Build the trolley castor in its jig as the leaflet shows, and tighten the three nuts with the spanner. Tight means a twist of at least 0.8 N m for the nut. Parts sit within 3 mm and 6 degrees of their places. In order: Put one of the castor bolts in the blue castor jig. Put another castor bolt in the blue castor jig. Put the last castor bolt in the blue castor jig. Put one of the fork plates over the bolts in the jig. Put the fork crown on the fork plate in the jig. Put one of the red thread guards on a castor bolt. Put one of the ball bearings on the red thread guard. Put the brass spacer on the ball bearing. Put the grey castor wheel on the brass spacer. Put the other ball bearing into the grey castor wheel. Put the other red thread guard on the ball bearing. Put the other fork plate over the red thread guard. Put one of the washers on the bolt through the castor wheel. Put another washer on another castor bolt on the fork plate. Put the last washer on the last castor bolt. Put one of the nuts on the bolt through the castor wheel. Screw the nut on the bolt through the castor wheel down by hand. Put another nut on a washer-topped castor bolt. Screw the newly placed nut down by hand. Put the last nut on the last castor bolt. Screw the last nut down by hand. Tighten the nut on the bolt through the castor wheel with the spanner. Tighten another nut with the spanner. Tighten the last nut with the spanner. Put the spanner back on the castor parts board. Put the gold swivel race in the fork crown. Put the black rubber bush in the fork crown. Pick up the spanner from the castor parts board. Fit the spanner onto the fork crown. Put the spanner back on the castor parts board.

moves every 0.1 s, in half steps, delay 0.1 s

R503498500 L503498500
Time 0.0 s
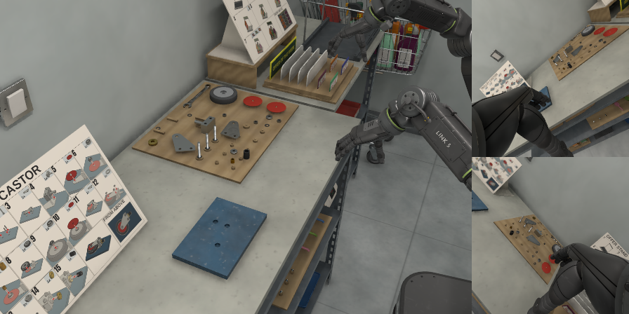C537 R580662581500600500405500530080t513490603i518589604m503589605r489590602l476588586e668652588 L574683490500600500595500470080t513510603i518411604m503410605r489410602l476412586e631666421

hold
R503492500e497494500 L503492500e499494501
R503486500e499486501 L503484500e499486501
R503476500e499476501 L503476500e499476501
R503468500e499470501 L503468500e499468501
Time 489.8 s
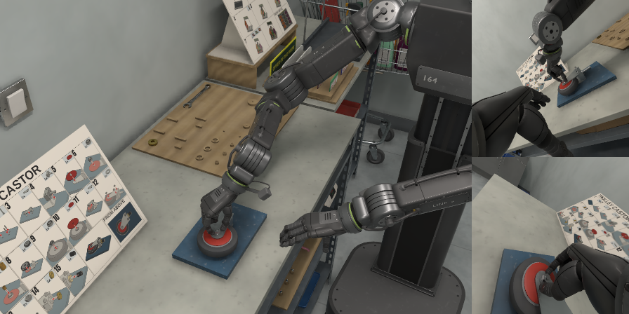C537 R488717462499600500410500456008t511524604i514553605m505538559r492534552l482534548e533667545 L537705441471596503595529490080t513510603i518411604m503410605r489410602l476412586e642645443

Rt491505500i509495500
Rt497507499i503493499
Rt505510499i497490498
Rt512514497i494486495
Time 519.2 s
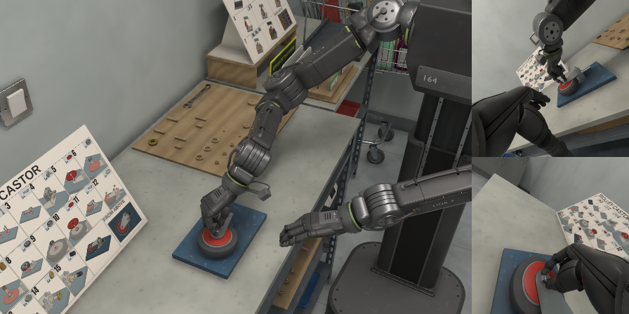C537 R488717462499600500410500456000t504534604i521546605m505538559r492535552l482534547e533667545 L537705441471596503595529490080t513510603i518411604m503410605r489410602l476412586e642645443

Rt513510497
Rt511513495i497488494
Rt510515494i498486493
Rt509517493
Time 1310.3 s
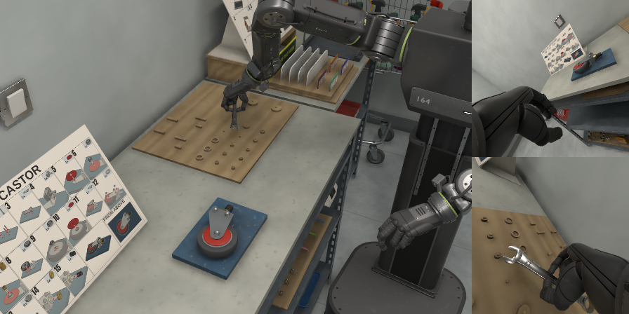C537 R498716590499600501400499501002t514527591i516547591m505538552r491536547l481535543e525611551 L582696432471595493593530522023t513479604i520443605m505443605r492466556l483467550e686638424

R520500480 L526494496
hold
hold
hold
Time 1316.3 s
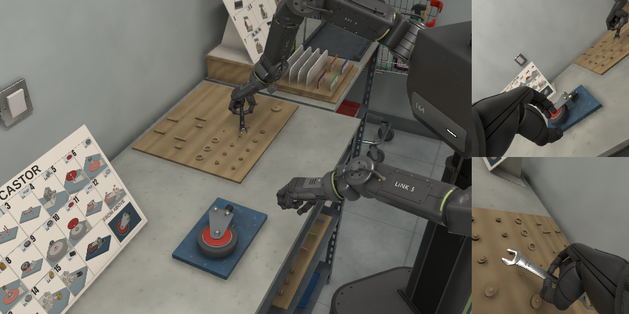C537 R503716588500600500400500501002t515528591i516548593m505538552r491536547l481535543e544607560 L531695459472596510589530466024t513479605i520443605m505443605r492466556l483467550e611638392

R484496466499490501500 B504505480
R485496468499490501500 B505505480
R485498468500490500500e495508470 B505505481
R482500468500490500500e492512464 B504505482
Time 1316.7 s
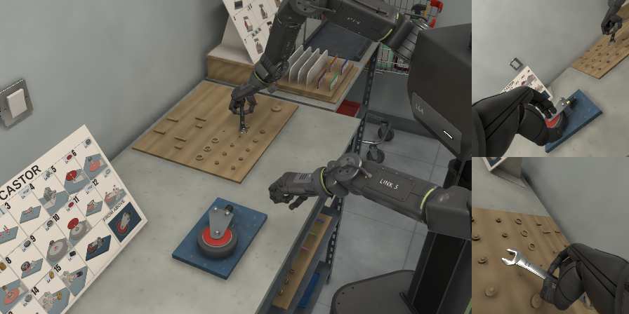C537 R504716588500600500400500501002t515528591i516548593m505538552r491536547l481535543e546607561 L527695464473595512587530460024t513479605i520443605m505443605r492466556l483467550e603638392

R483498469500492500500e492512464 B504505482
R488496471500492500500e495510470 B504505483
R489498472500492500500e495510473 B503504484
R487498474500492500500e496510474 B503504485
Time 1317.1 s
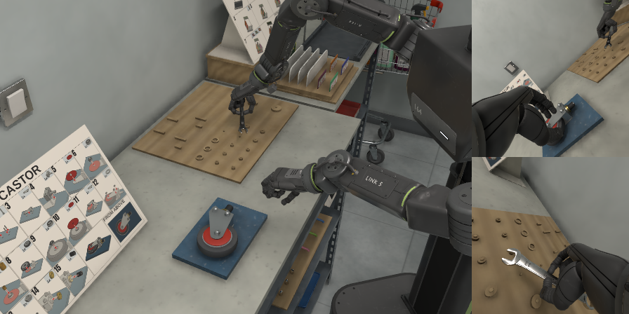C537 R503716588500600500400500501002t515528591i516548593m505538552r491536547l481535543e547609558 L523695468474596513585530456024t513479605i520443605m505443605r492466556l483467550e595638392

R487498477499492501500 B503504486
R489498478 B503503487
R491498478500494500500 B503503487
R491498481500494500500e496508477 B503503488
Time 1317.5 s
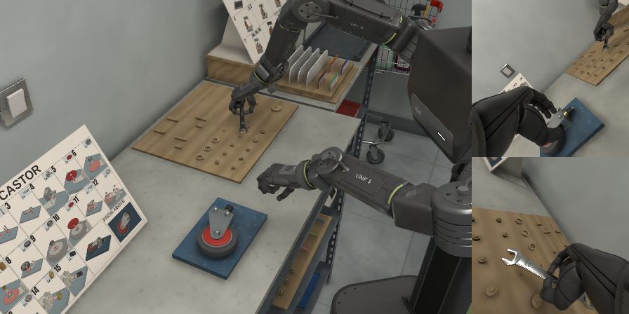C537 R503716588500600500400500500002t515528591i516548593m505538552r491536547l481535543e548610557 L521695471474596515583530452024t513479605i520443605m505443605r492466556l483467550e589638392

R493498483 B502503490
R494498484501496501500 B502503491
R495498486501496501500 B502502491
R495498486500496500500i501492495 B502502493
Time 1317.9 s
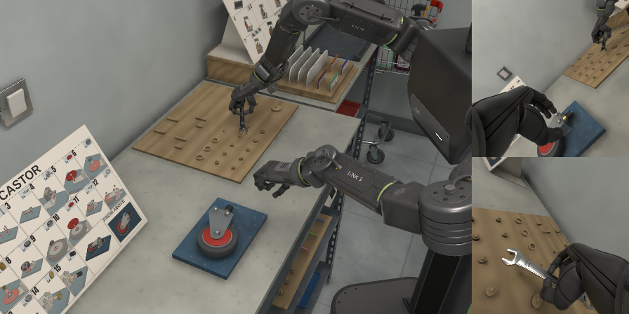C537 R504716588500600500400500501002t515528591i516548593m505538552r491536547l481535543e548611555 L519695474475596515581530449024t513479605i520443605m505443605r492466556l483467550e585638393

R495498488 B501502494
R495498491500498500500 B501501495
R499498493 B501501496
R499498496500498500500 B501501497
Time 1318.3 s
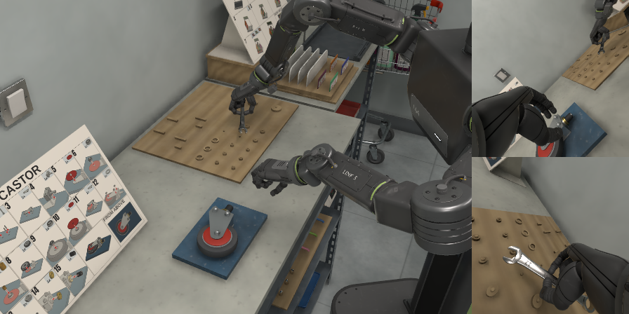C537 R504716588500600500400500501002t515528591i516547591m505538552r491536547l481535543e548611555 L518695476475596516580530448024t513479605i520443605m505443605r492466556l483467550e582638393

Rt502510495i501494498
hold
Re498506494
hold
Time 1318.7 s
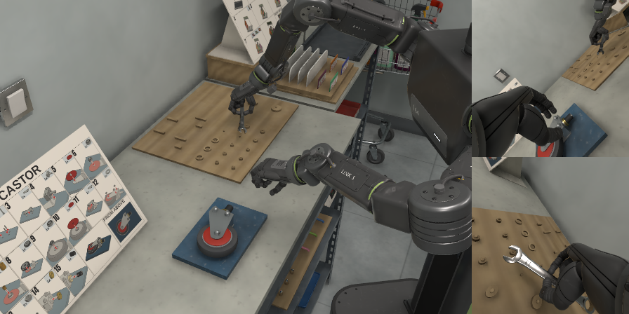C537 R503716588500600500400500501002t515528592i516547591m505538552r491536547l481535543e548611555 L517695476475596516580530447024t513479605i520443605m505443605r492466556l483467550e581638393

hold
hold
R512498495
R522498491
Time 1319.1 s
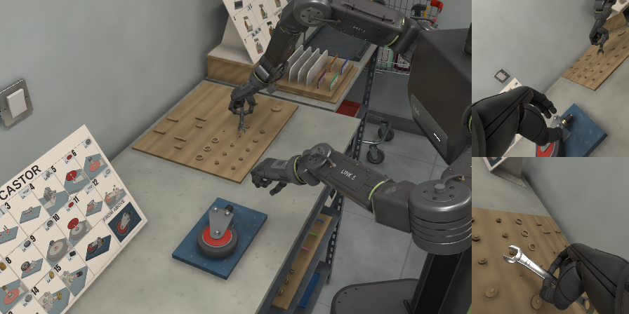C537 R503716588500600500400500501002t515528592i516547591m505538552r491536547l481535543e548611554 L517695476475596516580530447024t513479605i520443605m505443605r492466556l483467550e581638393

R535498485
R547498480
R558498475500498500500
R567498470t501511494e505492472
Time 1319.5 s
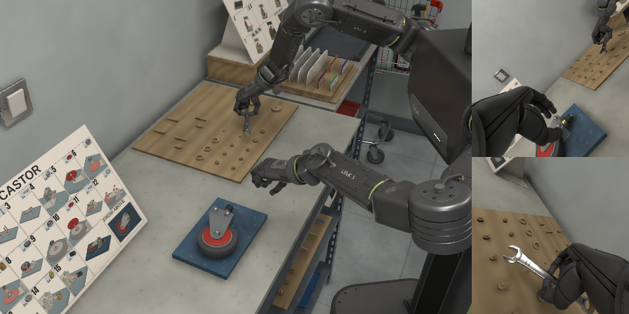C537 R508716586500600500400500501002t515528592i516547591m505538552r491536547l481535543e549611551 L517695476475596516580530447024t513479605i520443605m505443605r492466556l483467550e581638393

R576498465e507488475
R585498460e508488469
R588498457e507496459
R589498456500498500500e505506448
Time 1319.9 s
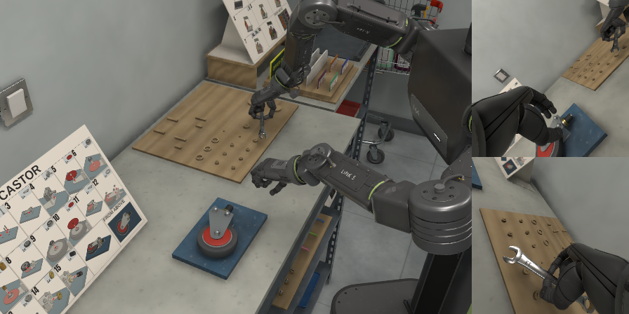C537 R521716580500600500400500500002t515528592i516547591m505538552r491536547l481535543e550609545 L517695476475596516580530447024t513479605i520443605m505443605r492466556l483467550e581638393

R588502457e502520445
R582508460e499534442
R570524468499498499500e494556444
R552538478e490572453
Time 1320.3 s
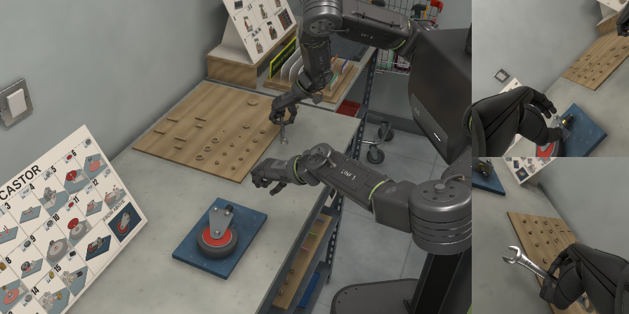C537 R536716572499600501400499499002t515528592i516547591m505538552r491536547l481535543e550611535 L517695476475596516580530447024t513479605i520443605m505443605r492466556l483467550e581638393

R531548486e491580465
R516550494e492572475
R507542499e494556487
R506532500e496542496
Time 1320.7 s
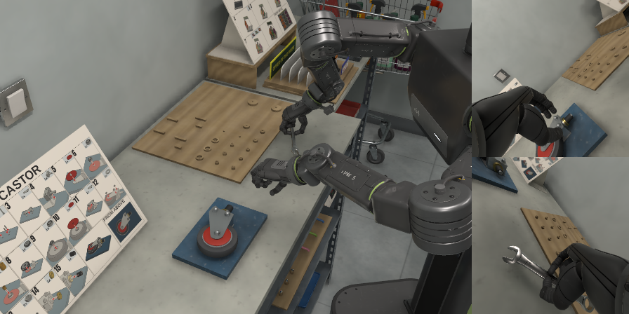C537 R543723569500600500400500498002t515528592i516547591m505538552r491536547l481535543e549624528 L517695476475596516580530447024t513479605i520443605m505443605r492466556l483467550e581638393

R503518500
R503508500
hold
hold
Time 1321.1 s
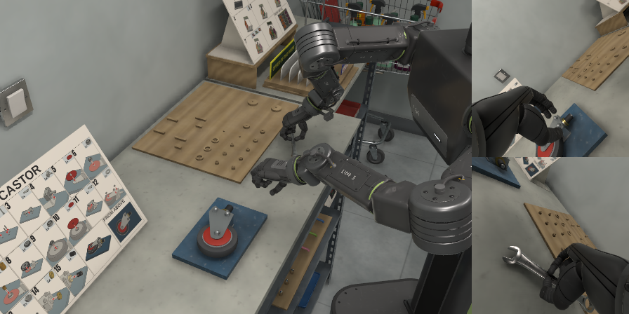C537 R543728569500600500400500498002t515528592i516547591m505538552r491536547l481535543e548630528 L517695476475595516580530447024t513479605i520443605m505443605r492466556l483467550e581638393

Rt502510493i501495498
hold
hold
R501498501
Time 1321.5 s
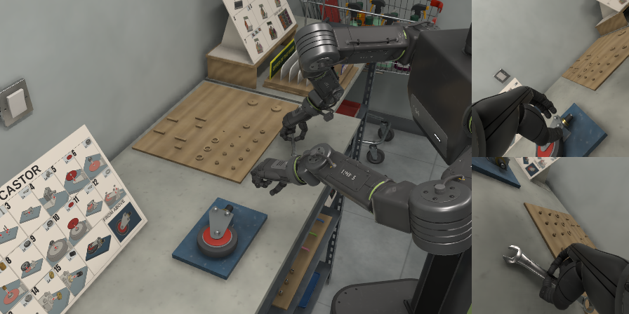C537 R543728569500600500400500498002t515528592i516547591m505538552r491536547l481535543e548630528 L517695476475595516580530447024t513479605i520443605m505443605r492466556l483467550e581638393

R500498503
hold
hold
hold
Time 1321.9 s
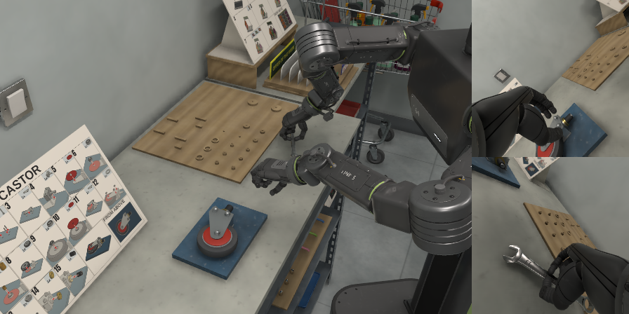C537 R543728569500600500400500498002t515528591i516547591m505538552r491536547l481535543e548629528 L517695476475595516580530447024t513479605i520443605m505443605r492466556l483467550e581638393

R503500500
R503504500
R503510500
R503512500
R504514499
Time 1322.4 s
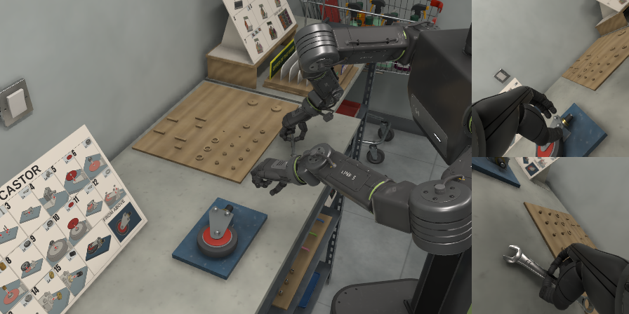C537 R543729569500600500400500498002t515528591i516547591m505538552r491536547l481535543e548630528 L517695476475595516580530447024t513479605i520443605m505443605r492466556l483467550e581638393

R504512499e502520490
R504512499
R504512499
R504512499
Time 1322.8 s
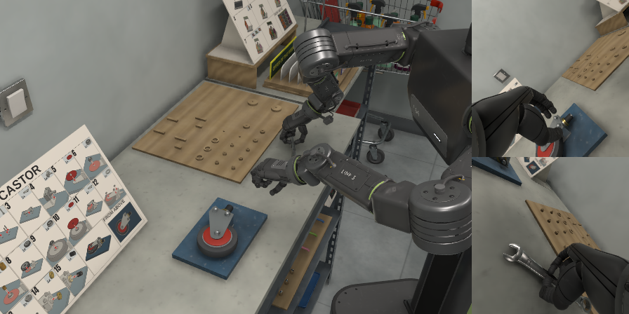C537 R543731569500600500400500498002t516528591i516547591m505538552r491536547l481535543e548633527 L517695476475596516580530447024t513479605i520443605m505443605r492466556l483467550e581638393

R504512499
R503512500
R503512500
hold
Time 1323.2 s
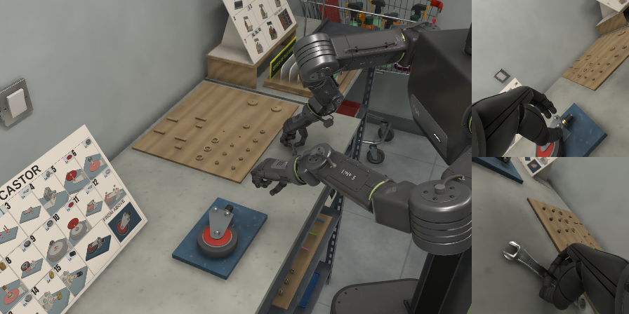C537 R543734569500600500400500498002t516528591i516548592m505538552r491536547l481535543e548636527 L517695476475595516580530447024t513479605i520443605m505443605r492466556l483467550e581638393

R501496501
hold
R501494501
hold
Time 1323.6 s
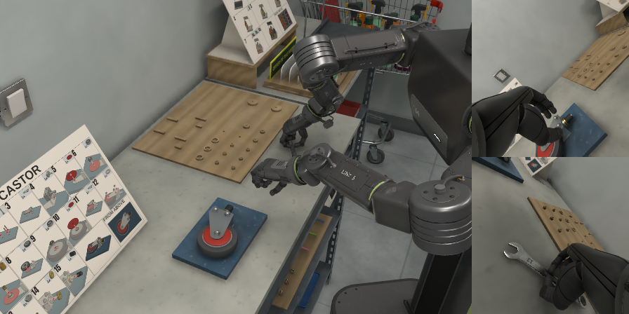C537 R543734569500600500400500498002t516529590i515550593m505538552r491536547l481535543e548636526 L517695476475595516580530447024t513479605i520443605m505443605r492466556l483467550e581638393

Rt500509496i501491496
hold
Rt500505497i501494497
Rt501501499i501499499
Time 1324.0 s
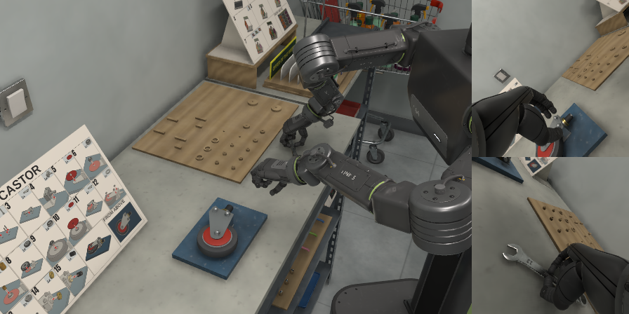C537 R543734569500600500400500498002t515529590i515550594m505538552r491536547l481535543e548636526 L517695476475595516580530447024t513479605i520443605m505443605r492466556l483467550e581638393

Rt501499500i500501500
Rt501498500i500502500
Ri500503500
Rt499493501i499508499m500499504r500499503l500500502
